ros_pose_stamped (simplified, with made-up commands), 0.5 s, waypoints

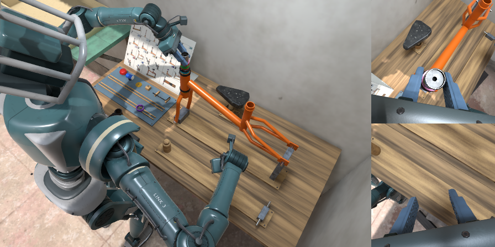R 317 -426 199, 26 26 -93, 71 -70 0, 54. L 512 -100 410, 25 -53 -81, -90 -43 0, 33. Base. Camera -114 -582 1106, 45 35 -82, 61 -79 0
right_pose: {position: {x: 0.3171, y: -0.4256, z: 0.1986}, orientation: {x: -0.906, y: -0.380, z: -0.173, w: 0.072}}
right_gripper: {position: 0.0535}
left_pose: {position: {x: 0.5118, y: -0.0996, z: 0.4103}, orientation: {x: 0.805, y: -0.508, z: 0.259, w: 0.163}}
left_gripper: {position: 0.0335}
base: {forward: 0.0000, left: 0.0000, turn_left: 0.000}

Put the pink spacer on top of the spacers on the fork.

right_pose: {position: {x: 0.3164, y: -0.4252, z: 0.1988}, orientation: {x: -0.907, y: -0.376, z: -0.174, w: 0.071}}
left_pose: {position: {x: 0.5117, y: -0.0996, z: 0.4105}, orientation: {x: 0.803, y: -0.510, z: 0.261, w: 0.165}}
left_gripper: {position: 0.0470}
base: {forward: 0.0003, left: -0.0007, turn_left: 0.000}
